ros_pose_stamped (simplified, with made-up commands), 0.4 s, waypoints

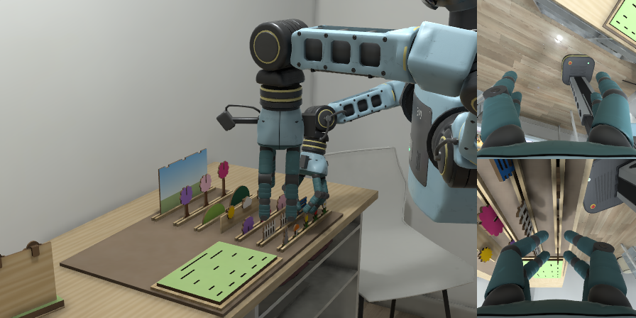R 333 -303 80, 17 34 -92, -90 43 0, 22, tips 19 -19 131, 19 19 131, -19 19 131, -19 -19 131. L 363 305 335, 0 0 -100, 0 -100 0, 112, tips 19 66 131, 19 -66 131, -19 -66 131, -19 66 131. Base. Camera 324 1222 676, 10 -95 -30, -99 -11 -1
right_pose: {position: {x: 0.3330, y: -0.3034, z: 0.0799}, orientation: {x: -0.525, y: 0.829, z: 0.103, w: 0.165}}
right_gripper: {position: 0.0217}
right_thumb: {thumb_x: 0.0186, thumb_y: -0.0191, thumb_z: 0.1312}
right_index: {index_x: 0.0186, index_y: 0.0188, index_z: 0.1309}
right_middle: {middle_x: -0.0186, middle_y: 0.0190, middle_z: 0.1313}
right_ring: {ring_x: -0.0186, ring_y: -0.0188, ring_z: 0.1309}
left_pose: {position: {x: 0.3630, y: 0.3048, z: 0.3351}, orientation: {x: 1.000, y: 0.000, z: -0.001, w: 0.000}}
left_gripper: {position: 0.1117}
left_thumb: {thumb_x: 0.0186, thumb_y: 0.0661, thumb_z: 0.1310}
left_index: {index_x: 0.0186, index_y: -0.0661, index_z: 0.1310}
left_middle: {middle_x: -0.0186, middle_y: -0.0661, middle_z: 0.1310}
left_ring: {ring_x: -0.0186, ring_y: 0.0661, ring_z: 0.1310}
base: {forward: 0.0000, left: 0.0000, turn_left: 0.000}

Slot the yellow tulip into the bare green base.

right_pose: {position: {x: 0.3318, y: -0.3021, z: 0.0708}, orientation: {x: -0.525, y: 0.829, z: 0.102, w: 0.164}}
right_gripper: {position: 0.0124}
right_thumb: {thumb_x: 0.0186, thumb_y: -0.0141, thumb_z: 0.1312}
right_index: {index_x: 0.0186, index_y: 0.0138, index_z: 0.1309}
right_middle: {middle_x: -0.0186, middle_y: 0.0140, middle_z: 0.1312}
right_ring: {ring_x: -0.0186, ring_y: -0.0138, ring_z: 0.1309}
left_pose: {position: {x: 0.3630, y: 0.3046, z: 0.3352}, orientation: {x: 1.000, y: 0.000, z: 0.000, w: 0.001}}
